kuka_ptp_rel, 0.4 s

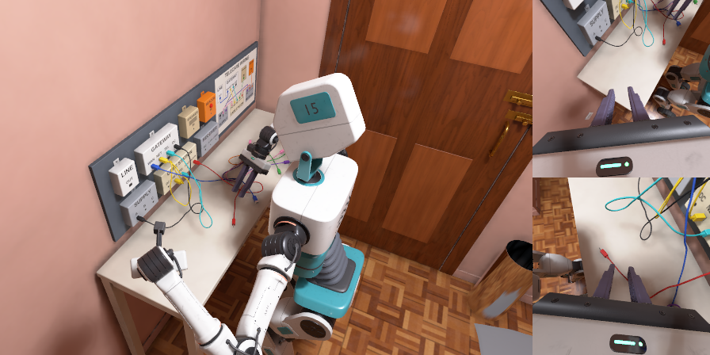R joints 130 56 -129 137 -81 36 6, 362 -78 86, 21 55 -81, 93 -36 -1, 31. L joints 137 103 -93 109 -61 104 -30, 330 419 233, 38 -45 -81, -77 -64 0, 31. Torso joints 247. Base. Camera -147 877 1117, 29 -70 -66, -90 -43 6

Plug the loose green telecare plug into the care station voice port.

R: PTP_REL {A1 3.06, A2 2.20, A3 4.96, A4 -1.16, A5 -0.01, A6 14.50, A7 14.55}
L: PTP_REL {A1 0.00, A2 0.07, A3 -0.01, A4 0.11, A5 -0.02, A6 -0.03, A7 0.01}
